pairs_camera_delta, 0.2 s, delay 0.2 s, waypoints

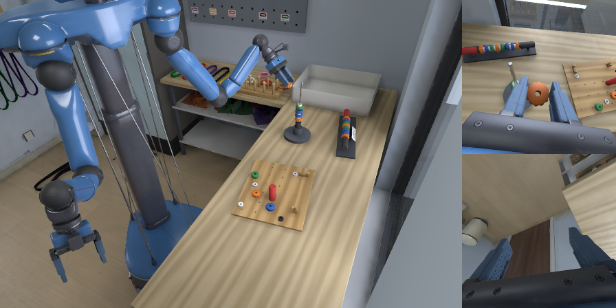R -410 314 864, 17 94 30, 79 -31 54, 94. L 271 -340 1458, 60 80 8, -61 52 -59, 37. Base. Camera 1003, -6 -78 -63

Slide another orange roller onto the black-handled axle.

R: position x=+0 y=+0 z=+0 | L: position x=+35 y=-43 z=+13 rotation rx=+0.3 ry=-0.8 rz=-1.0 grip=-9 | base forward=+0 left=+0 turn_left=+0.0
